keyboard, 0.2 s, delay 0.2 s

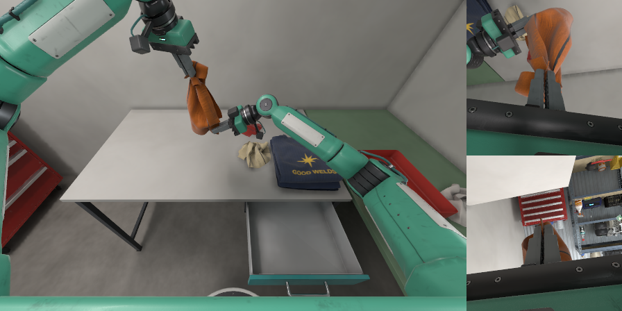R -67 391 525, -88 47 3, -3 0 -100, 2. L -121 171 498, 20 90 38, -89 1 46, 3. Base. Head 0 45. Camera 1469, 0 71 70, 100 0 0

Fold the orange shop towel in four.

R> d10 r20 l5 x2 L> a16 f8 w1 e2 x3
